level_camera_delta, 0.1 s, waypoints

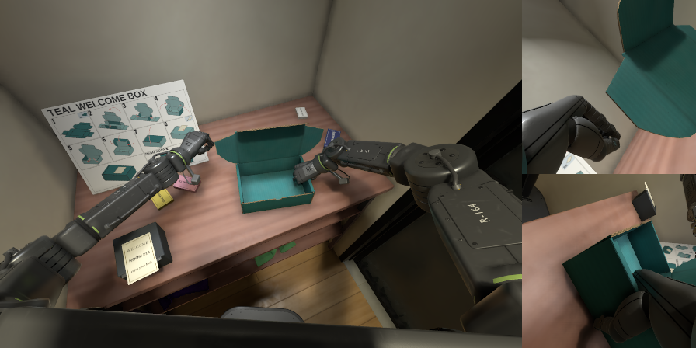R 148 670 446, 0 94 33, -95 10 -30, 3, tips 14 25 104, 17 41 103, 4 40 103, -10 38 101, -22 39 91. L -168 539 507, 30 74 60, -33 67 -66, 0, tips 12 -34 104, 18 -42 106, 3 -40 105, -11 -42 102, -23 -44 92. Base. Head 3 54. Camera 1505, 0 81 58, 100 0 0

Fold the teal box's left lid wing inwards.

R499510500500500500498t505543473i498482490m501491494r500498499l500500500 L500501501500500500500t501497499i499503499m500501499r500500500l500499500 B500500500
